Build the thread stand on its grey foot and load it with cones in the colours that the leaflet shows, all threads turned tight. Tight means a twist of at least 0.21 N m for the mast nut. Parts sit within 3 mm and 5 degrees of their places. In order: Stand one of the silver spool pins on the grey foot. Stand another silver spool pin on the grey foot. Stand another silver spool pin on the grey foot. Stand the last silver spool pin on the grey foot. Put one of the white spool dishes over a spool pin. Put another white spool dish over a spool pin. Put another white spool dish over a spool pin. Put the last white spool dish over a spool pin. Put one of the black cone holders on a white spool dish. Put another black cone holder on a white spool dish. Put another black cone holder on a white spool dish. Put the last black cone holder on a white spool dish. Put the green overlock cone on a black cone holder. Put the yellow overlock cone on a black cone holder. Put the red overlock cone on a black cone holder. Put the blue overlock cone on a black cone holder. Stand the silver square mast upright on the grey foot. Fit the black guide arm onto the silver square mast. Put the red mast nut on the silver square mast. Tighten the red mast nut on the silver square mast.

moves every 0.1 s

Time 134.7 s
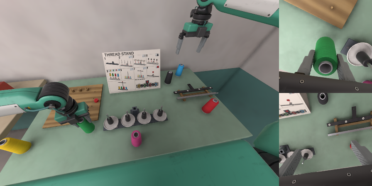C547 R564556378500600499599501516110e626514310 L428614302500600500591500542046e345544263

L514450502e509475511
L522452504e515472520
L530458507
L535463508
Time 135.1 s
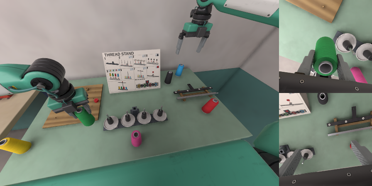C547 R564556378500600499599501516110e626515310 L435594304500600500591500542046e350533271

L541468509
L544473509e536474538
L547479510e540475538
L549483511e543479537
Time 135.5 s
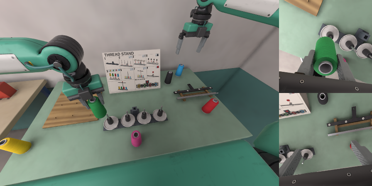C547 R564556378499600499599501516110e626515310 L455581309499600500591501542046e365522286

L550489511e545485536
L549495511e546489534
L543505510500500500500e541496530
L536513508e535501525
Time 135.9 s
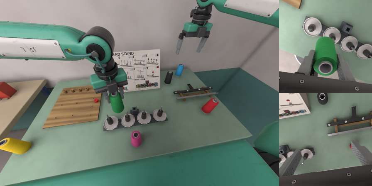C547 R564557378499600499599501516110e625515310 L475579314499600500591501542046e384516301

L521519504
L509519501
L501512499
hold
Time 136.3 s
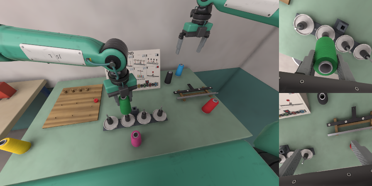C547 R564556378499600499599501516110e625514309 L481586316499600500591501542046e390519306

hold
hold
L498507501
L497516502
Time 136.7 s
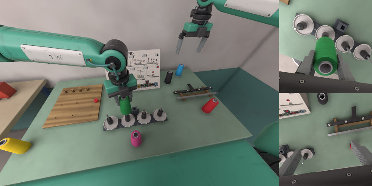C547 R564556378499600499599501516110e625515310 L481587316499600500591501542046e390519306

L497526501
L499533500
L499538499e502520509
L499538498e503518508
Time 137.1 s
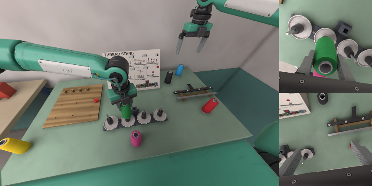C547 R564556378499600499599501516110e625514310 L480601317499600500591501542046e390527309

L499531498
L499521499
L499510499
hold
